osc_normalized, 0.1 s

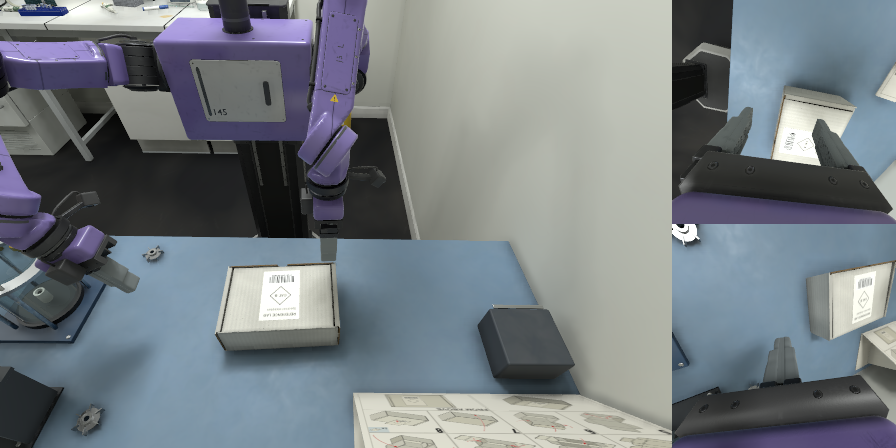R 555 -149 152, -3 42 -91, -5 90 42, 0. L 459 206 169, 1 -1 -100, 100 6 1, 84. Base. Camera 876 211 655, -68 2 -73, 1 100 2

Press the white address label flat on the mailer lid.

[0.000, 0.000, 0.000, 0.000, 0.000, 0.000, 1.00, -0.002, 0.002, 0.001, 0.000, 0.000, 0.000, -0.79, 0.000, 0.000, 0.000]
